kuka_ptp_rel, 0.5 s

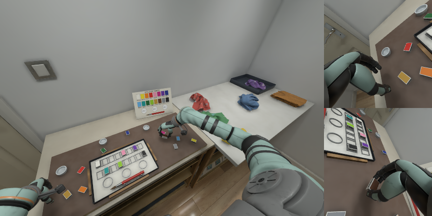R joints 23 59 -23 98 96 -66 -5, 474 -295 78, -2 5 -100, 71 71 2, 27, tips 13 19 105, 18 58 106, 3 59 105. L joints 73 67 -94 127 58 -89 136, 430 226 97, 0 0 -100, -96 -29 0, 41, tips 12 -12 105, 18 -66 106, 3 -66 105. Torso joints 286. Base. Camera 113 -45 627, 67 -41 -62, -49 -87 4

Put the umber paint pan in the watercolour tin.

R: PTP_REL {A1 0.15, A2 -11.82, A3 -4.80, A4 14.09, A5 -33.18, A6 -7.79, A7 46.52}
R: GRIP(12.8)
R: SET_thumb({thumb_x -0.6, thumb_y -1.6, thumb_z 0.2})
R: SET_index({index_x 0.5, index_y 1.0, index_z 0.0})
R: SET_middle({middle_x 0.0, middle_y 1.2, middle_z -0.6})
L: PTP_REL {A1 0.13, A2 -4.52, A3 0.06, A4 -1.73, A5 3.83, A6 -6.39, A7 7.50}
L: GRIP(41.4)
